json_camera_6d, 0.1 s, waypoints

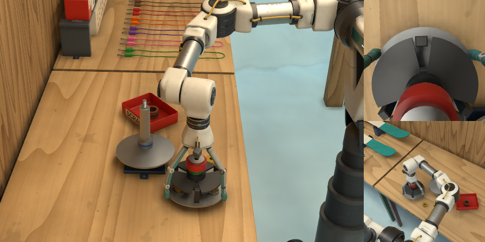R 38 177 1655, -2 84 55, -85 -30 44, 162, tips 0 -87 200, 74 44 200, -76 45 200. Camera 1082, 2 -84 -55
{"arm": {"position": [0.038, 0.177, 1.655], "rotation": [-0.532, 0.455, -0.714, -0.847, -0.301, 0.439], "gripper": 0.162, "thumb": [0.000, -0.087, 0.200], "index": [0.074, 0.044, 0.200], "middle": [-0.076, 0.045, 0.200]}}

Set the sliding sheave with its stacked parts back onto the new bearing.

{"arm": {"position": [0.039, 0.162, 1.645], "rotation": [-0.531, 0.458, -0.713, -0.847, -0.305, 0.435], "gripper": 0.148, "thumb": [0.000, -0.042, 0.203], "index": [0.016, 0.009, 0.200], "middle": [-0.015, 0.008, 0.199]}}
